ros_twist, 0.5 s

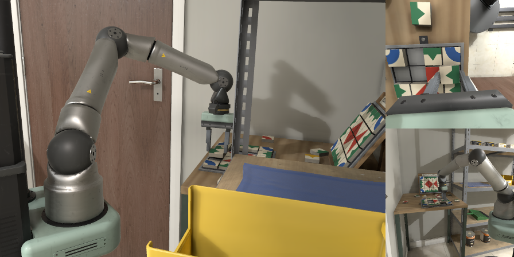R 533 28 49, -7 -6 -100, -66 75 0, 47. Base. Camera -231 -885 443, 56 78 -27, 82 -58 3

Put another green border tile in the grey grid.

twist: {linear: {x: 0.002, y: 0.018, z: -0.006}, angular: {x: 0.00, y: 0.00, z: -0.08}}
gripper: {position: 0.037}
cmd_vel: {linear: {x: 0.000, y: 0.000}, angular: {z: 0.000}}
